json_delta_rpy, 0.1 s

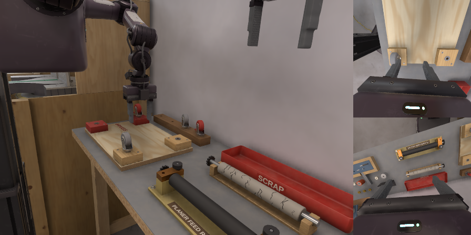R 435 -375 1294, 0 0 -100, 0 100 0, 110. L 319 100 1016, 0 0 -100, 99 11 0, 59. Base. Camera 78 -716 1285, 41 86 -30, 91 -42 3

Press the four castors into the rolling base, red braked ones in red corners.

{"left": {"position": {"x": 20.6, "y": 11.2, "z": -0.8}, "rotation": {"roll": 0.0, "pitch": 0.1, "yaw": -1.4}}}
